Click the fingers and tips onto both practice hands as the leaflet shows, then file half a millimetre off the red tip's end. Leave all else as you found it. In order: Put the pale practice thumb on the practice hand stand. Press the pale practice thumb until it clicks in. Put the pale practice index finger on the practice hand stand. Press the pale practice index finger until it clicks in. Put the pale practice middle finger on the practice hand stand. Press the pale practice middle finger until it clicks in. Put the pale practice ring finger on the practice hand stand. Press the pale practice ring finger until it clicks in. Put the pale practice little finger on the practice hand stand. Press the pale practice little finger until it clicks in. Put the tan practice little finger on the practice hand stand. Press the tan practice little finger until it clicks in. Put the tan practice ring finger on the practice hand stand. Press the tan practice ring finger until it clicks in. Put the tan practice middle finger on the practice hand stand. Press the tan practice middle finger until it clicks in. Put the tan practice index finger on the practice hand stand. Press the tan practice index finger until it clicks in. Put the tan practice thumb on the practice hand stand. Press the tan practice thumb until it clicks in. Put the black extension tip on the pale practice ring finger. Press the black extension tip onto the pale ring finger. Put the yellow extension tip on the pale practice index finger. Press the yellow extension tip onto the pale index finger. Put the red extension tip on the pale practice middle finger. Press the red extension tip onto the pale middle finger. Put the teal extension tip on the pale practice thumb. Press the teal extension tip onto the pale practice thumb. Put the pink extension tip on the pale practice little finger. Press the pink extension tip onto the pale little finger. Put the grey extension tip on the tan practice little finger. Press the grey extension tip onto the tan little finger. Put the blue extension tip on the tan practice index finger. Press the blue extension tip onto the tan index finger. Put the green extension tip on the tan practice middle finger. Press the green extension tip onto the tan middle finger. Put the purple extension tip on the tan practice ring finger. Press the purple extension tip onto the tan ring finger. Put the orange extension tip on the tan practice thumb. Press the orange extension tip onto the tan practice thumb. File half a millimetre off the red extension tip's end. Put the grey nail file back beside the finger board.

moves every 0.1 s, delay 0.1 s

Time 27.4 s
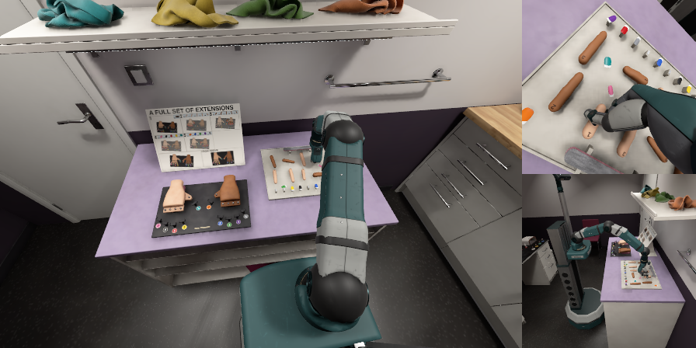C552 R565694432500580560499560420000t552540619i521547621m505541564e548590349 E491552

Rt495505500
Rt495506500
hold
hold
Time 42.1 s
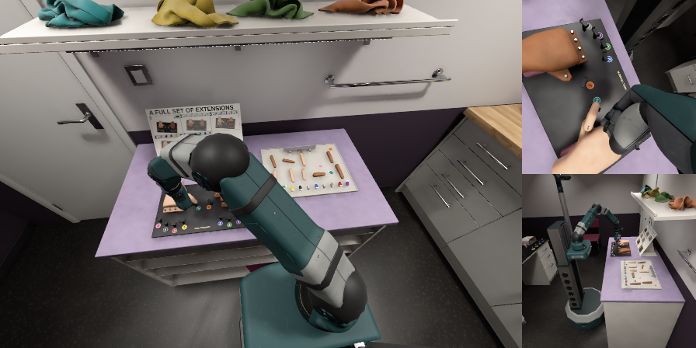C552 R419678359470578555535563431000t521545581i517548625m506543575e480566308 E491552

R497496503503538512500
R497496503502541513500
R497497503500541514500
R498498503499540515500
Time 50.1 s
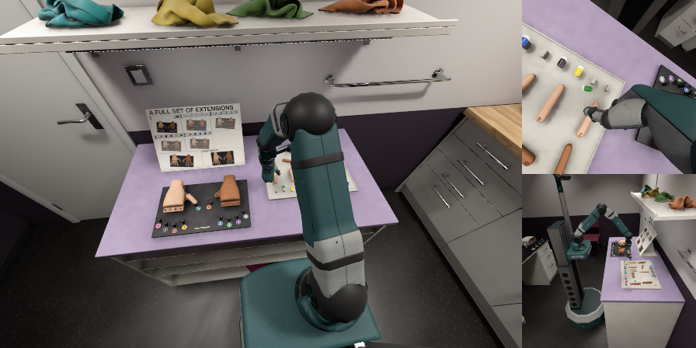C552 R508686396509580560488560421000t556542618i521547622m506540564e519562330 E491552

hold
hold
hold
hold
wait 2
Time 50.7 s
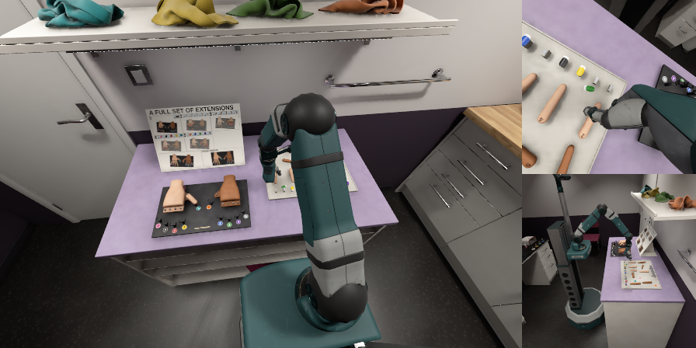C552 R509686396509580560488560421000t556542618i521547622m506540564e519562331 E491552

R500505499
R501511499
R501515499500501500500
R501517499
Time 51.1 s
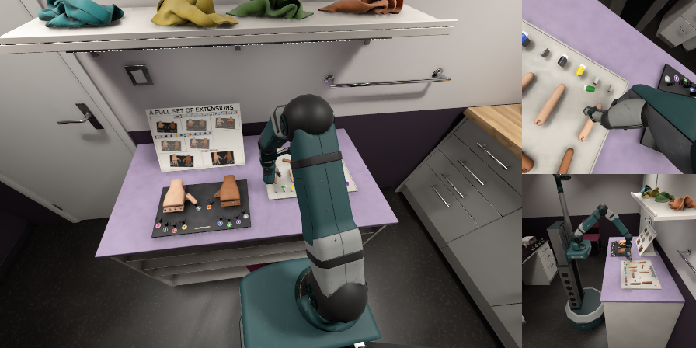C552 R509689396509580560488560421000t556542618i521547622m506540564e519563332 E491552

R500513499
R500508500
hold
R500501500
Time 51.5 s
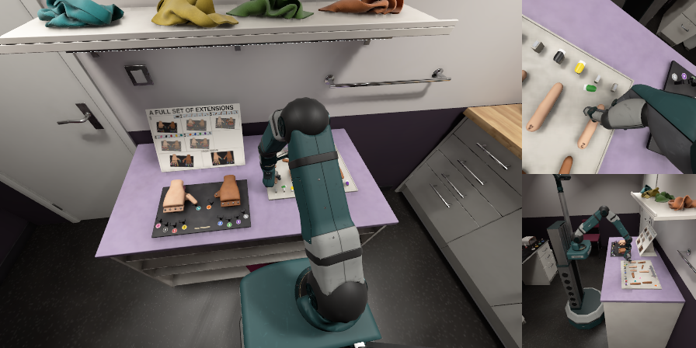C552 R509694396510580560487560421000t556542618i521547622m506540564e518566334 E491552

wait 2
Rt494499502
hold
Rt494499502
Rt494500502
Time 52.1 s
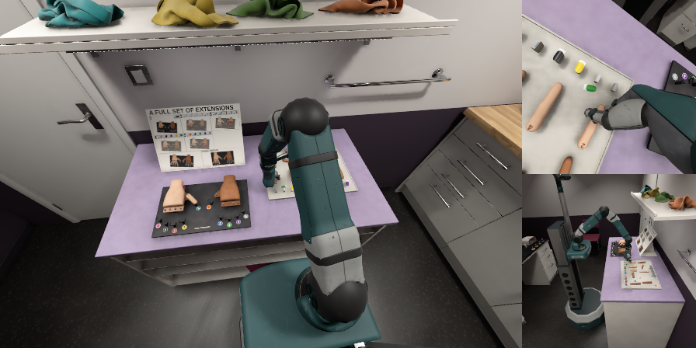C552 R509694396509580560487560421000t551541620i521547622m506540564e518566334 E491552

Rt494499502i500501500
Rt494498502i500502500
Rt494497502
Rt494498501
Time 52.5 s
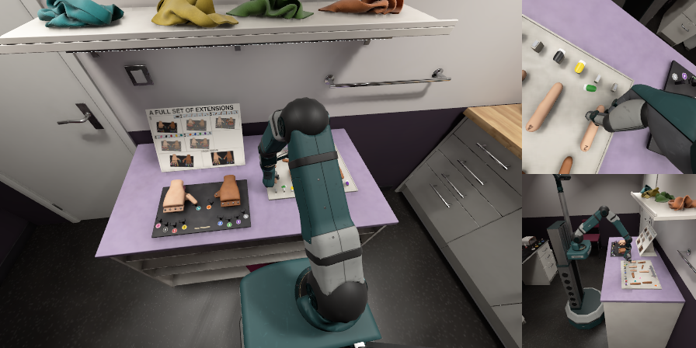C552 R509694396509580560487560421000t547539621i521548621m506540564e518566334 E491552

Rt494500501
Rt494503500i500499500
hold
hold
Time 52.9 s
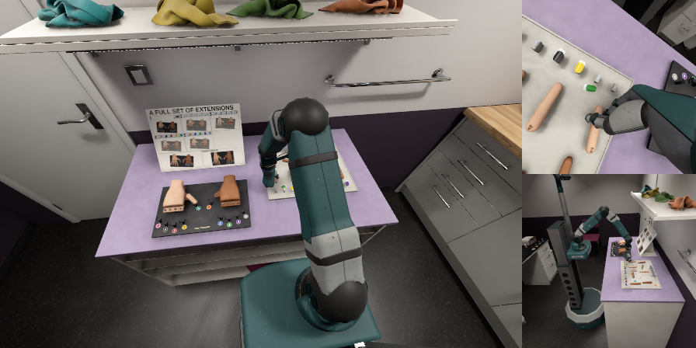C552 R509694396510580560487560421000t545537622i521548621m506540564e518566334 E491552

R500497500
R500494500
R500488499
R498482498
